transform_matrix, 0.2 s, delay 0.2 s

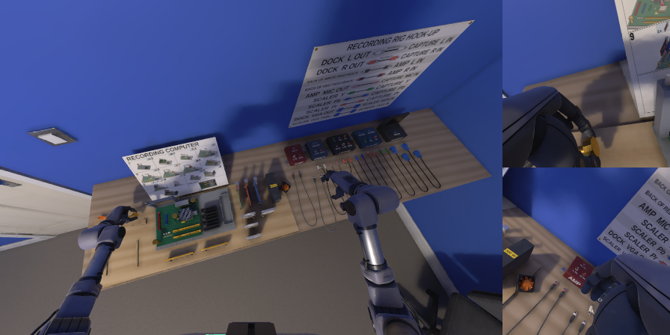R 432 -331 246, 0 0 -100, 96 26 0, 62, tips 15 8 124, 24 85 125, 5 85 125, -11 40 66, -27 38 59. L 349 599 46, 10 -22 -97, -81 -58 6, 9, tips 14 -29 124, 22 -61 125, 5 -45 63, -12 -43 55, -28 -40 51. Base. Head 0 66. Camera 220 0 926, 41 0 -91, 0 -100 0
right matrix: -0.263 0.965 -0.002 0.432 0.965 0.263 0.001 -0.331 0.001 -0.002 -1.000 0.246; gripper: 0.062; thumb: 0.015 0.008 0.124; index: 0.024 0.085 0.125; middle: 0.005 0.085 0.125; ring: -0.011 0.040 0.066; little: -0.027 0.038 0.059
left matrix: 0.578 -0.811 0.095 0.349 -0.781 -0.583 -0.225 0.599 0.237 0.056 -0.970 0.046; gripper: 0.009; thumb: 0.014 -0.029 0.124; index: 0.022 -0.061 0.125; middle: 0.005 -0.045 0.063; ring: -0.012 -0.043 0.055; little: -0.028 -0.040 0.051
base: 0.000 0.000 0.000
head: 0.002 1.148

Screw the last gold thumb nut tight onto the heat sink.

right matrix: -0.264 0.965 -0.002 0.432 0.965 0.264 0.001 -0.330 0.002 -0.002 -1.000 0.246
left matrix: 0.631 -0.768 0.110 0.347 -0.741 -0.639 -0.209 0.604 0.231 0.050 -0.972 0.041; gripper: 0.000; thumb: 0.020 -0.054 0.115; index: 0.020 -0.037 0.115; ring: -0.012 -0.043 0.056; little: -0.028 -0.041 0.051
